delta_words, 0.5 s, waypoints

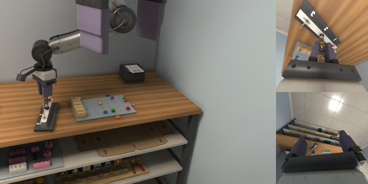R -12 83 342, 0 100 0, -62 0 -78, 94. L -337 493 963, 0 100 0, -72 0 70, 21. Base. Camera 610, 3 43 90, 100 -8 0

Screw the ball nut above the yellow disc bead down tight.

R right 0 L near 1 ccw 61 B500500500
